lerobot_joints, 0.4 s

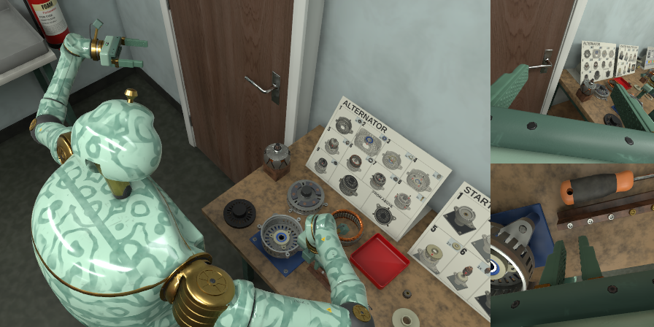R joints 64 46 -91 102 -141 88 34, 408 -224 82, 1 0 -100, 1 -100 0, 18. L joints -15 59 51 81 -79 94 -87, 383 566 408, 77 -62 -15, -61 -78 12, 110. Torso joints 462. Base. Camera -71 -521 1283, 38 47 -80, 76 -65 -3
{"right_j1.pos": 64.4, "right_j2.pos": 46.1, "right_j3.pos": -90.9, "right_j4.pos": 102.3, "right_j5.pos": -140.7, "right_j6.pos": 88.0, "right_j7.pos": 33.7, "right_grip.pos": 17, "left_j1.pos": -15.1, "left_j2.pos": 58.9, "left_j3.pos": 50.9, "left_j4.pos": 81.0, "left_j5.pos": -78.7, "left_j6.pos": 93.6, "left_j7.pos": -87.4, "left_grip.pos": 100, "t1.pos": 462.0, "forward.pos": 0.0, "left.pos": 0.0, "turn_left.pos": 0.0}

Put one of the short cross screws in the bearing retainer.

{"right_j1.pos": 63.8, "right_j2.pos": 46.0, "right_j3.pos": -90.9, "right_j4.pos": 101.7, "right_j5.pos": -141.0, "right_j6.pos": 87.3, "right_j7.pos": 33.8, "right_grip.pos": 17, "left_j1.pos": -15.1, "left_j2.pos": 58.8, "left_j3.pos": 50.9, "left_j4.pos": 81.0, "left_j5.pos": -78.7, "left_j6.pos": 93.6, "left_j7.pos": -87.4, "left_grip.pos": 100, "t1.pos": 462.0, "forward.pos": 0.0, "left.pos": 0.1, "turn_left.pos": 0.0}
